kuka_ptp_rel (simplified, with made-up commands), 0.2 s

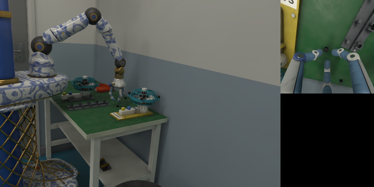R joints 44 50 9 102 -14 29 -86, 433 -275 54, 0 1 -100, 49 87 1, 30, tips 0 -23 146, 20 11 146, -20 11 147. Torso joints 571. Base. Camera -678 -1179 509, 81 53 -27, 57 -82 9

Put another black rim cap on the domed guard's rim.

PTP_REL {A1 -0.18, A2 1.17, A3 -0.42, A4 -1.03, A5 0.05, A6 -0.17, A7 0.49}
GRIP(30.0)
